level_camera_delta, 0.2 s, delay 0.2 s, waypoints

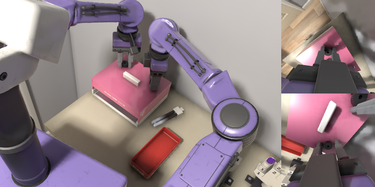R 117 644 618, 0 100 0, -1 0 100, 44. L 12 644 699, 0 100 0, 100 0 8, 25. Base. Camera 749, 8 75 65, 99 -11 0

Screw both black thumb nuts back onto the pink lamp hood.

R505484507500501500473 L505485508500500500492 B500500500
